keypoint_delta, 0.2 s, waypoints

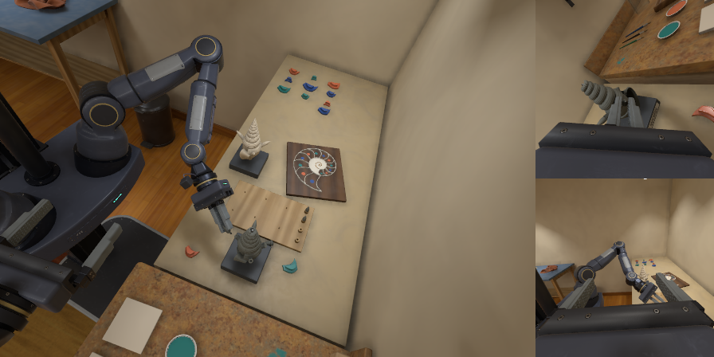R -238 434 215, 27 7 96, 96 2 -27, 110. L -17 726 368, 48 40 -78, -71 70 -8, 11. Base. Camera 875, 11 79 60, 99 -14 0

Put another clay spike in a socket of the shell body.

R500500500500500500500500500 L509496498507492501492507499 B500500500
